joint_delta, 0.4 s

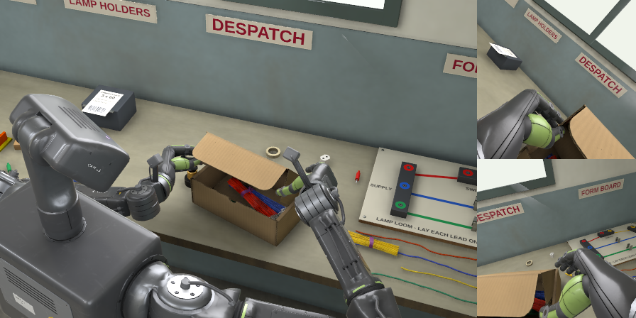R joints 73 67 -69 124 56 -46 97, 506 -157 208, 22 71 -66, 97 -25 5, 76, tips 15 1 124, 21 92 125, 4 92 126, -13 92 121, -27 91 109. L joints 36 35 -64 124 -34 -86 157, 524 122 140, 88 -43 -18, -45 -89 -6, 0, tips 15 -37 124, 20 -53 126, 4 -52 125, -13 -48 122, -28 -49 109. Torso joints 354. Base. Camera -381 -629 1114, 62 44 -64, 57 -82 0

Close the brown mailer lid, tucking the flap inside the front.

R630369485415637288349500t500500500i500501500m500499500r500499501l499503499 L500501501499509501497499t506483493i500511496m501504498r501502499l500499500 B500500500
